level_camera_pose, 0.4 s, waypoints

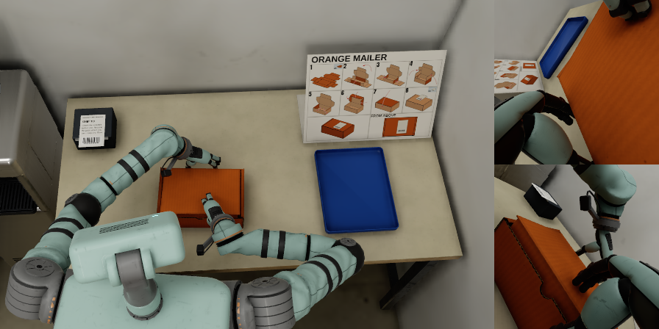R -66 1474 625, -9 96 25, -32 -26 91, 56, tips 13 6 104, 17 74 105, 3 74 105. L -97 1507 794, -1 99 12, -100 -1 -6, 66, tips 13 0 105, 18 -79 105, 4 -79 105. Base. Camera 1572, 2 88 47, 100 -3 0
R483869406491596525468474591056t500500500i500500500m500500500 L476877449499599512400499494066t500500500i500500500m500500500 B500500500

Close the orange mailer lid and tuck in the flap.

R483873406493598521467478592055i500499500m500499500 L476877449499599512400500494066i499500500
